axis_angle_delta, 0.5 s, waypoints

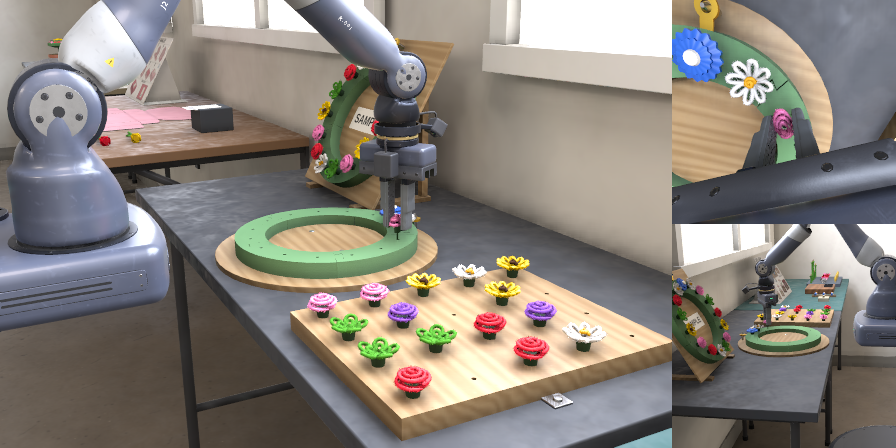R 535 -34 66, 0 0 -100, 50 -86 0, 20. Base. Camera -17 -1006 396, 40 87 -29, 91 -42 -2

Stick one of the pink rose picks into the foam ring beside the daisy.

position: 0.1 -0.1 -1.2; rotation: 0.25 -0.52 0.82 0.1; gripper: 1.8
base: 0.0 0.0 0.0
